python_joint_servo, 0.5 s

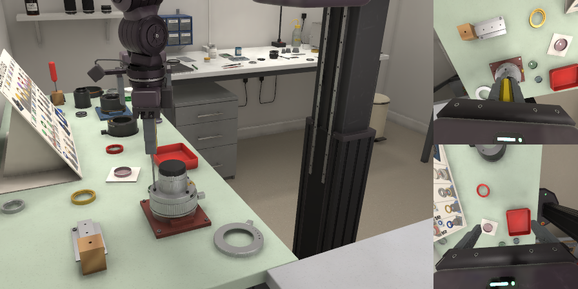R joints 91 49 -119 115 -63 -12 64, 380 -202 174, 0 0 -100, -100 0 0, 110. L joints 86 27 -112 96 -67 -6 -40, 446 101 171, 0 0 -100, -32 -95 0, 20. Torso joints 914. Base. Camera 611 774 471, -38 -84 -40, -91 41 1
right.servo_j([1.582, 0.849, -2.082, 2.015, -1.107, -0.208, 1.116])
right.gripper.move(0.110)
left.servo_j([1.507, 0.466, -1.954, 1.672, -1.171, -0.098, -0.699])
left.gripper.move(0.020)
torso.move(0.914)
base.move(0.000, 0.000, 0.000)

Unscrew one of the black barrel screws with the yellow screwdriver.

right.servo_j([1.575, 0.845, -2.085, 2.007, -1.099, -0.212, 1.111])
left.servo_j([1.365, 0.508, -1.775, 1.646, -1.277, -0.206, 0.418])
left.gripper.move(0.000)
torso.move(0.917)
